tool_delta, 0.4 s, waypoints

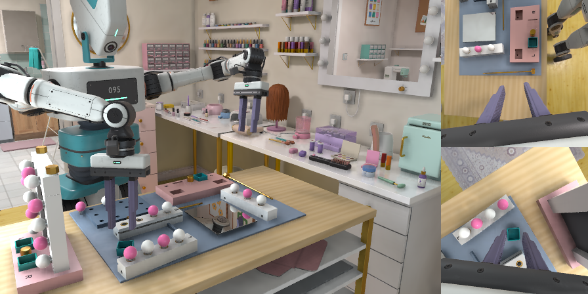R -232 417 821, -1 99 -14, -100 0 8, 38. L 99 297 1327, -8 97 -23, -69 11 72, 47. Base. Camera 503, 0 27 96, 100 -1 0

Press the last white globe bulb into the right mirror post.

R363579484499491500500 L500500500 B500500500
